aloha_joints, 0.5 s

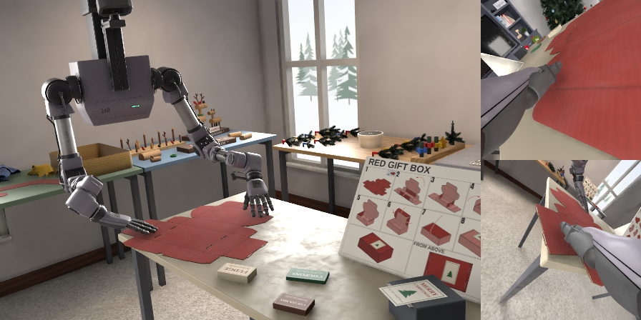R joints -4 -1 106 42 -90 -73, 381 -134 735, 3 13 -99, 22 97 13, 30, tips 55 104 74, 30 143 97, 5 155 100, -20 147 96, -44 123 85. L joints -5 24 98 44 -51 -28, 467 350 735, 13 -5 -99, -90 42 -14, 30, tips 56 -104 74, 30 -143 97, 5 -155 100, -20 -144 98, -44 -120 88. Torso joints 442. Base. Camera 1934 -520 1366, -85 48 -23, 51 86 -9
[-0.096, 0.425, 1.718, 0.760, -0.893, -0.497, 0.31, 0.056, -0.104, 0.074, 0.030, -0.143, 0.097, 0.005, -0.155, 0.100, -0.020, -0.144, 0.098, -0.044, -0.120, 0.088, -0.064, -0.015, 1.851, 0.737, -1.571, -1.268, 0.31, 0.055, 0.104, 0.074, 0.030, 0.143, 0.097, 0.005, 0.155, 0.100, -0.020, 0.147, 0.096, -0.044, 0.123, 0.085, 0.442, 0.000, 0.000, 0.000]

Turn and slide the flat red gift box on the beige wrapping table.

[0.177, 0.244, 1.480, 0.666, -1.028, -0.652, 0.27, 0.056, -0.104, 0.074, 0.030, -0.142, 0.098, 0.005, -0.146, 0.110, -0.020, -0.144, 0.098, -0.044, -0.122, 0.085, -0.113, -0.027, 1.896, 0.703, -1.587, -1.278, 0.15, 0.056, 0.104, 0.074, 0.030, 0.141, 0.099, 0.005, 0.145, 0.111, -0.020, 0.147, 0.096, -0.044, 0.123, 0.085, 0.442, 0.000, 0.000, 0.000]
